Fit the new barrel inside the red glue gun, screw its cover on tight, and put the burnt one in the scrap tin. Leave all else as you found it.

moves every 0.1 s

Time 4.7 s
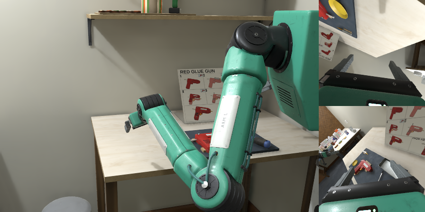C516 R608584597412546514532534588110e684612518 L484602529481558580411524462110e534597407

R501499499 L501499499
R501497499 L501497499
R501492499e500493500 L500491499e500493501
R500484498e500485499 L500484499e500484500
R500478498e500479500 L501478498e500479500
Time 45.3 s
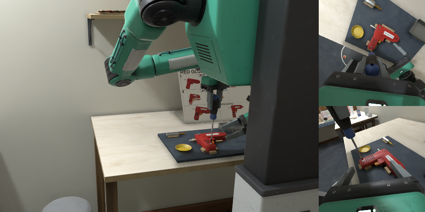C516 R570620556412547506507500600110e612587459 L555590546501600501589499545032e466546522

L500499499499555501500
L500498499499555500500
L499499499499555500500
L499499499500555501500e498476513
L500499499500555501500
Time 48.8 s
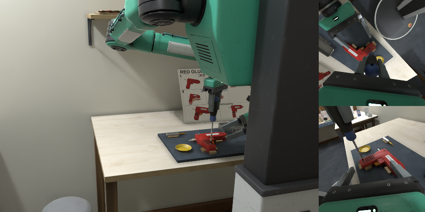C516 R570620556412547506507500600110e612587459 L555592545498600500444499417032e465520536

L500502499500444498500
L500502499500444498500
L500502499500445498500
L500503499500444498500e496522489
L500503499500444498500
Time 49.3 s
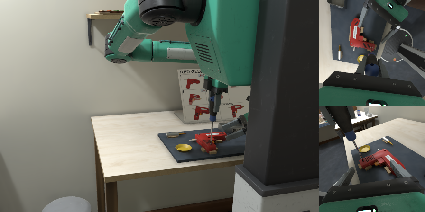C516 R570620556412547506507500600110e612587459 L555592545500600499543499410032e464530532

L500503499500444498500
L500503499500444498500
L500503499500445498500e500522487
L500503499501444498500
L501503499501444498500
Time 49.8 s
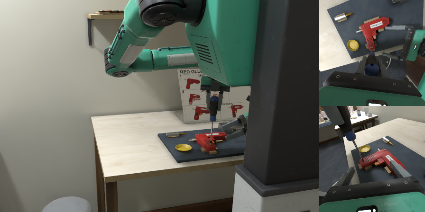C516 R570620556412547506507500600110e612588459 L555592545501600500600499491032e465542525

L501503500500444498500
L500503500500444498500e505525483
L500503500501445498500
L500503499501452498500e505520485
L500502499501463498500e500505495
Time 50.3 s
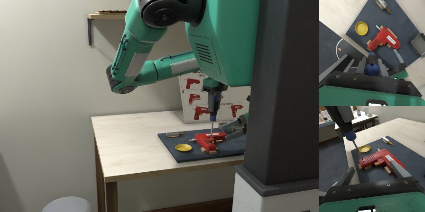C516 R570620556412547506507500600110e612588459 L555592546500600500562500578032e468554518

L500497499500483499500
L500493500500504499500e496490507
L500493499500528500500e493483512
L500496498500546500500e492477514
L500498499500554501500e493476515
